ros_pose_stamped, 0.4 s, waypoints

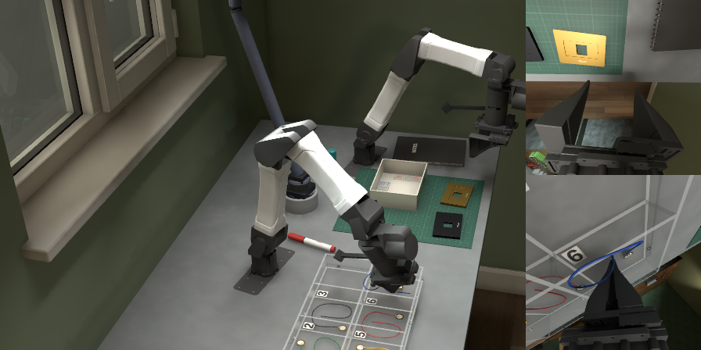R 381 -263 21, 32 39 -86, -11 92 37, 1. L 396 296 122, -2 2 -100, -3 100 2, 75. Camera 967 -1712 1253, -46 73 -50, 86 50 -6
right_pose: {position: {x: 0.3806, y: -0.2626, z: 0.0209}, orientation: {x: -0.023, y: 0.965, z: 0.196, w: 0.171}}
right_gripper: {position: 0.0012}
left_pose: {position: {x: 0.3965, y: 0.2959, z: 0.1218}, orientation: {x: 0.013, y: -1.000, z: -0.009, w: 0.009}}
left_gripper: {position: 0.0750}

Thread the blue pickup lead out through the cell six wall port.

right_pose: {position: {x: 0.3866, y: -0.2660, z: 0.0253}, orientation: {x: -0.094, y: 0.976, z: 0.180, w: 0.078}}
right_gripper: {position: 0.0003}
left_pose: {position: {x: 0.3965, y: 0.2958, z: 0.1218}, orientation: {x: 0.013, y: -1.000, z: -0.009, w: 0.009}}
